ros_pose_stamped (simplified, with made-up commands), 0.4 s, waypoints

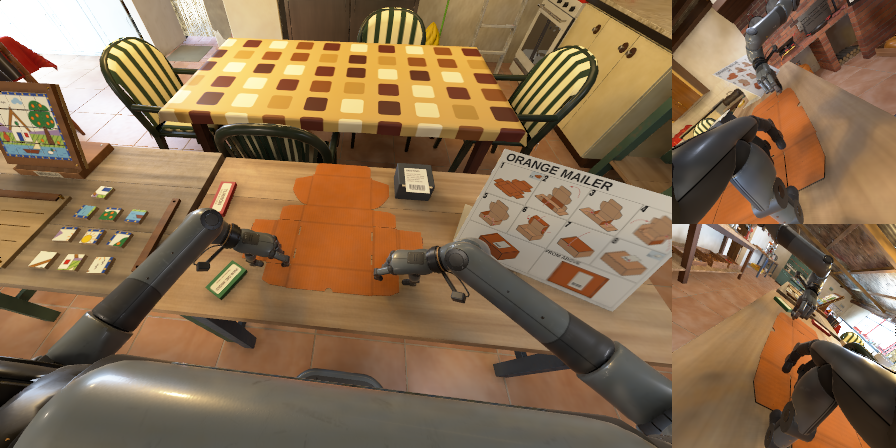R 416 -118 16, 2 18 -98, 13 98 18, 34, tips 17 12 112, 27 81 113, 6 44 75, -13 40 66. L 427 223 19, 3 -18 -98, -14 97 -18, 35, tips 17 -11 112, 27 -81 113, 6 -44 75, -13 -40 66. Base. Head 6 54. Camera 123 8 668, 58 6 -81, 11 -99 0
right_pose: {position: {x: 0.4159, y: -0.1184, z: 0.0160}, orientation: {x: 0.066, y: 0.994, z: 0.090, w: 0.003}}
right_gripper: {position: 0.0343}
right_thumb: {thumb_x: 0.0175, thumb_y: 0.0118, thumb_z: 0.1120}
right_index: {index_x: 0.0270, index_y: 0.0813, index_z: 0.1131}
right_middle: {middle_x: 0.0056, middle_y: 0.0437, middle_z: 0.0753}
right_ring: {ring_x: -0.0131, ring_y: 0.0401, ring_z: 0.0665}
left_pose: {position: {x: 0.4269, y: 0.2233, z: 0.0193}, orientation: {x: -0.069, y: 0.993, z: -0.090, w: 0.007}}
left_gripper: {position: 0.0345}
left_thumb: {thumb_x: 0.0174, thumb_y: -0.0114, thumb_z: 0.1120}
left_index: {index_x: 0.0270, index_y: -0.0811, index_z: 0.1133}
left_middle: {middle_x: 0.0056, middle_y: -0.0437, middle_z: 0.0753}
left_ring: {ring_x: -0.0131, ring_y: -0.0400, ring_z: 0.0662}
base: {forward: 0.0000, left: 0.0000, turn_left: 0.000}
head: {pan: 0.107, tilt: 0.948}

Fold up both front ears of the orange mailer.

right_pose: {position: {x: 0.4165, y: -0.1183, z: 0.0138}, orientation: {x: 0.066, y: 0.994, z: 0.090, w: 0.003}}
right_gripper: {position: 0.0339}
right_thumb: {thumb_x: 0.0174, thumb_y: 0.0117, thumb_z: 0.1120}
right_index: {index_x: 0.0269, index_y: 0.0814, index_z: 0.1131}
right_middle: {middle_x: 0.0056, middle_y: 0.0444, middle_z: 0.0749}
right_ring: {ring_x: -0.0130, ring_y: 0.0399, ring_z: 0.0663}
left_pose: {position: {x: 0.4271, y: 0.2234, z: 0.0158}, orientation: {x: -0.070, y: 0.993, z: -0.090, w: 0.008}}
left_thumb: {thumb_x: 0.0173, thumb_y: -0.0114, thumb_z: 0.1120}
left_index: {index_x: 0.0269, index_y: -0.0815, index_z: 0.1130}
left_middle: {middle_x: 0.0056, middle_y: -0.0444, middle_z: 0.0748}
left_ring: {ring_x: -0.0131, ring_y: -0.0400, ring_z: 0.0661}
